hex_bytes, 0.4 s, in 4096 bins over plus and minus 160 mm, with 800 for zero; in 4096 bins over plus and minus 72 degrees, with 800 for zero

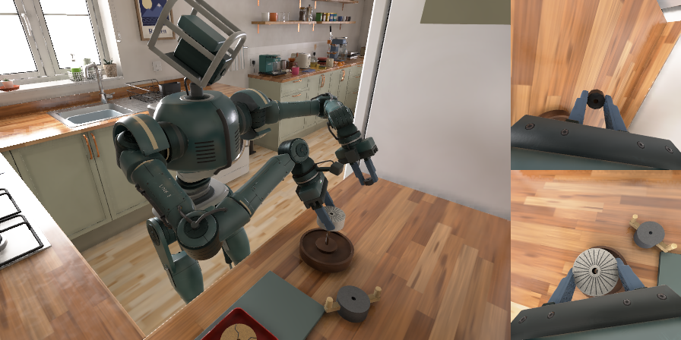R 204 465 613, 52 84 -17, -32 0 -95, 66. L 351 435 764, 45 83 -32, 68 -55 -48, 29. Base. Camera 596, 0 47 88, 100 0 0

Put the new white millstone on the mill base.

7C380485E8008008007CC800800800800800800FFF800800800
